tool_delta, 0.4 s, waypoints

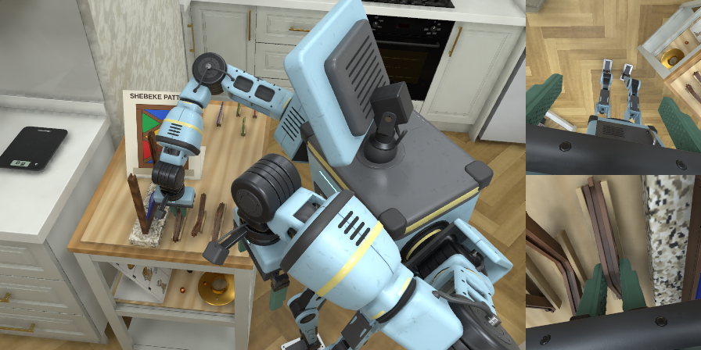R -220 1001 818, 2 98 18, -100 1 8, 16. L 19 595 362, -1 100 0, -44 -1 90, 110. Base. Camera 1919, 3 71 70, 100 -4 0

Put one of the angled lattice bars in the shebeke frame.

R494500466500500500484 L500500500 B500500500
